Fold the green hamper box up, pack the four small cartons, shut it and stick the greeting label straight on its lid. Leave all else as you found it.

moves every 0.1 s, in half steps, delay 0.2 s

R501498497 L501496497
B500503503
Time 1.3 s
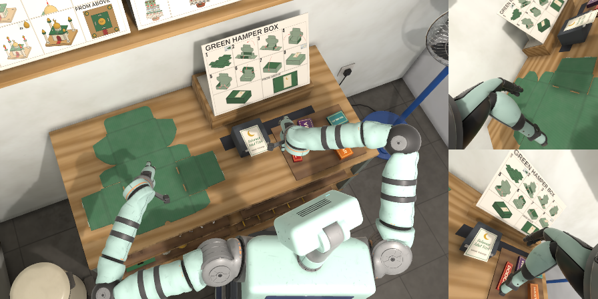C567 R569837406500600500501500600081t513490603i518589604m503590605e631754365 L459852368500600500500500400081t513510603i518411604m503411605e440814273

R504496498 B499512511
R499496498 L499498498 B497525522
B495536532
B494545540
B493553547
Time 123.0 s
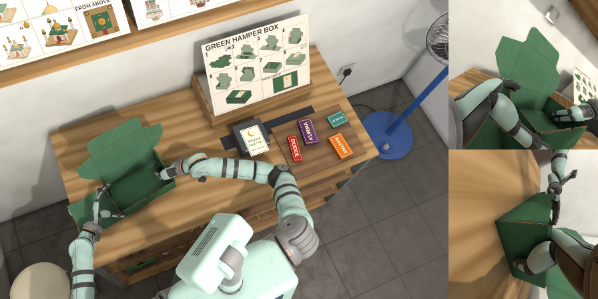C567 R464895395467577554415501447005t511528603i517545602m503546602e569857376 L426883361583519553551516415081t513523596i518402599m506397598e417871249

R500500504500500500500t505516495m500501501 L500500504500500500500
R500502504500500500500
Rt505516495i499496499m500497500
Rt505516495
Lm498500500
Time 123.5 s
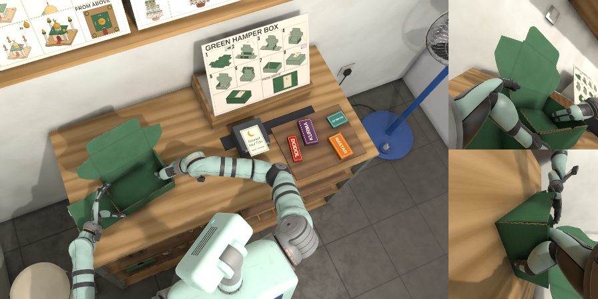C567 R464896396471580552414502449005t509529603i518547603m504548603e568856377 L426884362583519553551517415081t513523596i518402599m506398598e418872249

hold
Rt506520492i500494498m500496498
R504504498504494509500t507531484i500486494m500492496
R504506498508492512500t508535479i500483491m500490494
R504508500507492510500t508537478i499482490m500489494
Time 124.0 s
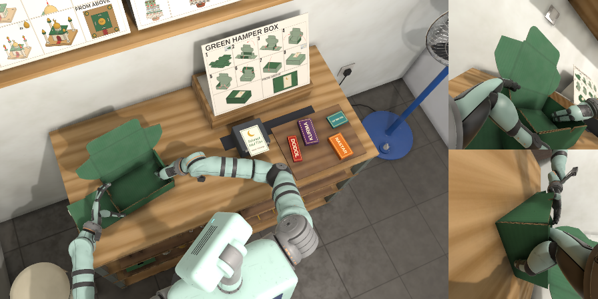C567 R464895395469579553415502448005t509529603i517546603m504547604e568856376 L426884362583519553551517415081t513523596i518402599m505398598e418871249

hold
R506514499
R504522500
R504526500m500490495
R504530500
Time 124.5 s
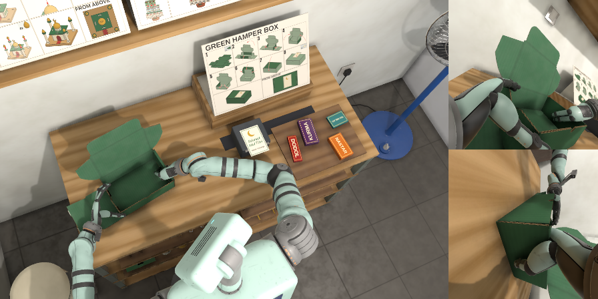C567 R464895395467578553415500447003t510529603i516545603m504545603e569856376 L426883362583519553551517415081t513523596i518402599m506398598e418871249

R504532500 Lt500499500i500501500m498501500
R502500504500500500500 L502500504500500500500
hold
L501496502
hold
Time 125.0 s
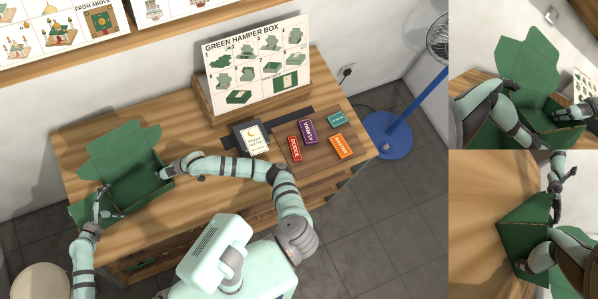C567 R464895396471581551415502448003t508530603i516545603m503546604e568855377 L426884362582519553551517415081t513523596i518403599m505398598e418872249

hold
R504508498507492506500
R504516498512488508500
R504518498511492506500
hold
